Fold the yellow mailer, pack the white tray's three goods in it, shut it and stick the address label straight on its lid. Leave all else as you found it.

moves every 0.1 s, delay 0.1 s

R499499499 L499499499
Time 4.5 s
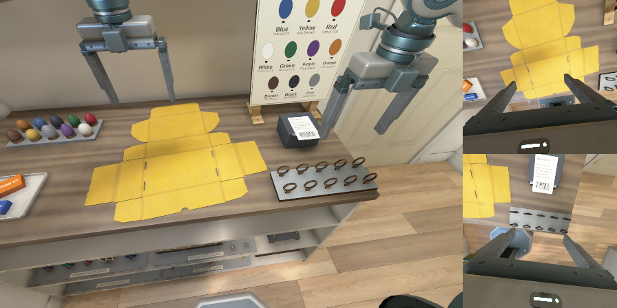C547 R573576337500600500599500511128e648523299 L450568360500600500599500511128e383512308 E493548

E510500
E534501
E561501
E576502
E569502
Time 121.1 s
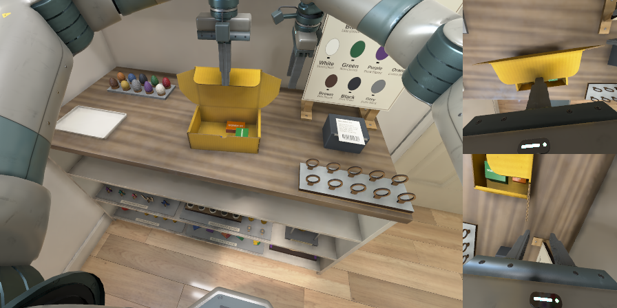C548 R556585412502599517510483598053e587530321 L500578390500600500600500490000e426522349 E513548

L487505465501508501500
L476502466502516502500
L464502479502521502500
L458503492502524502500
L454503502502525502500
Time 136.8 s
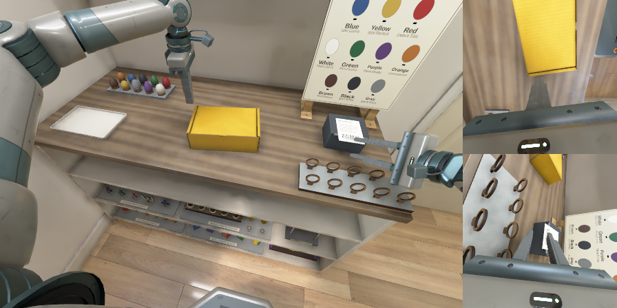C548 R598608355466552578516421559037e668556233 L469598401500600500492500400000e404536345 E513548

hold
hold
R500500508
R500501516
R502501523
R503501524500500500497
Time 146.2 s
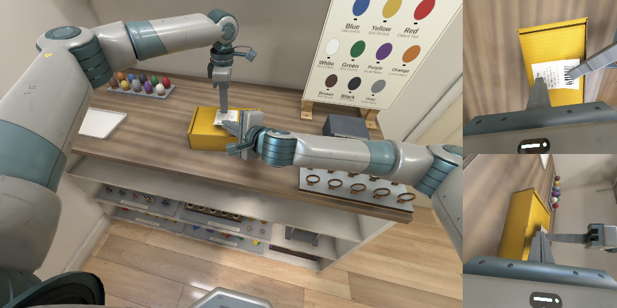C548 R499605380454540579504412547000e613579308 L498608399500600500492500400000e427541352 E513548

R500496501
R500493500500500500507
R500492488
R501492475500500500505e505497498 L501508499
R511489468
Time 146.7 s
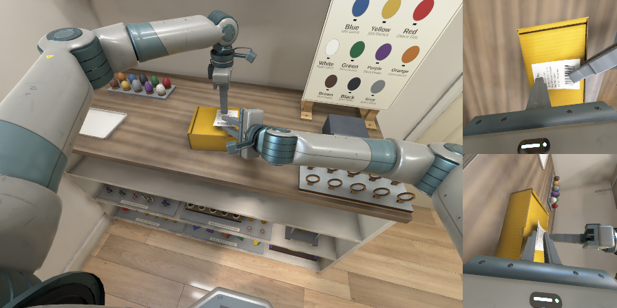C548 R499603378454540579504412547023e613578309 L498608400500600500492500400000e427541353 E513548

R523487469500500500506 L501507499
R539484477 L501501499
R550481483500500500506 L501495496
R556479487 L500493481
R558478488500500500505e554473463 L498494465500500500500e482494496
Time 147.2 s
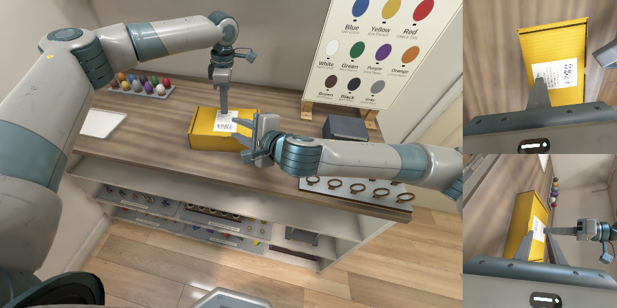C548 R511598368454540579504412546035e628573300 L499608399500600500492500400000e427541352 E513548

R554479488e550473462 L497501466
R548481489 L497510478
R533488493 L499513492
L500508498
L500501499
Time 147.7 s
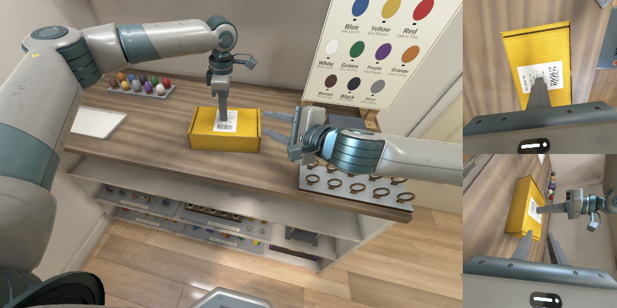C548 R530590364454540579504412546040e643565287 L498609391500600501492501400000e422540352 E513548

L499495496
L498492480
L497493465
L497501466
L498511479
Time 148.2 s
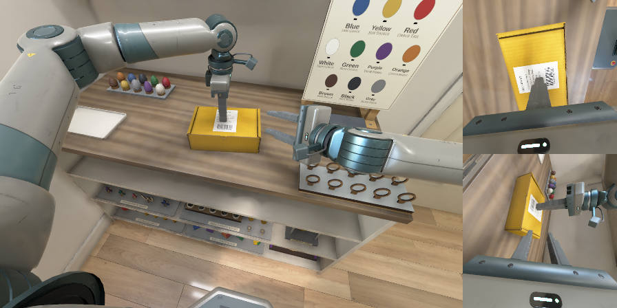C548 R531590364454540579504412547040e644564286 L497607383500600500492500400000e418539350 E513548

L499513492
L500509498
hold
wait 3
R500500501
hold
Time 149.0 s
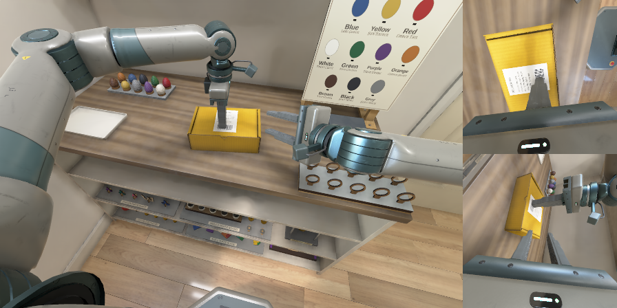C548 R531590364454540579504412547040e644565287 L497609381500600501492501400000e417540351 E513548

R499500501
hold
hold
hold
L499489499
L495473499499500500510e498484498
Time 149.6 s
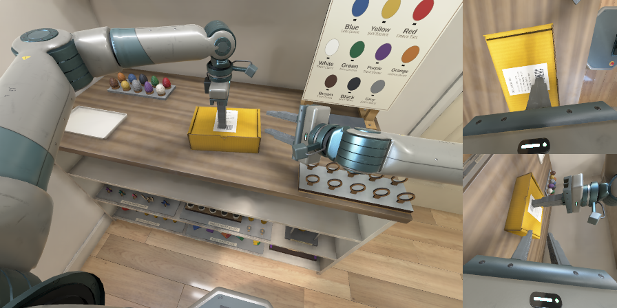C548 R531590364454540579504412547040e643565287 L497609381500600501492501400000e417540351 E513548

L481462500499500500509
L464460500500500500514
L447472499
L437483500500500500519
L431490501e447500476
